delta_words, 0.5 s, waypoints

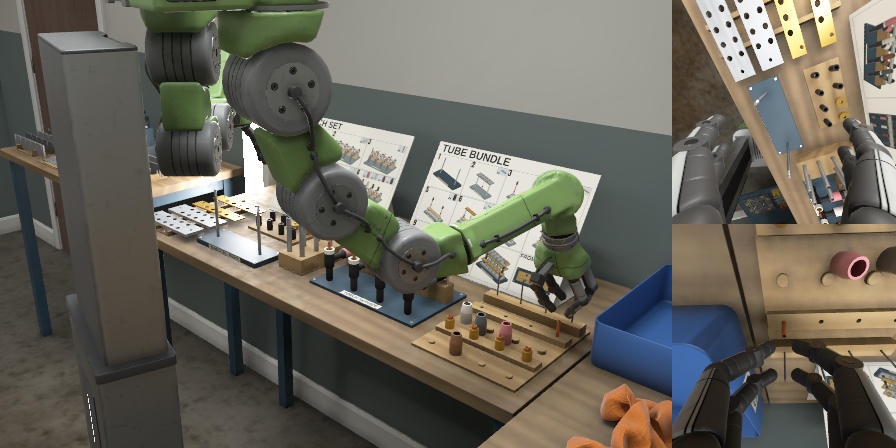R 428 595 1145, 24 94 24, -71 0 70, 17, tips 18 -16 146, 18 17 146, -18 16 146, -18 -16 147. L -257 460 1661, 0 100 0, 92 0 40, 126, tips 18 74 147, 18 -74 147, -18 -74 147, -18 74 147. Base. Camera 1529, 0 35 93, 100 0 0

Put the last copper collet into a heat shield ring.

R down 27 away 1 tipaway 0 open 1t500500500i500501500m500500500r500500500 L right 0 B500500500
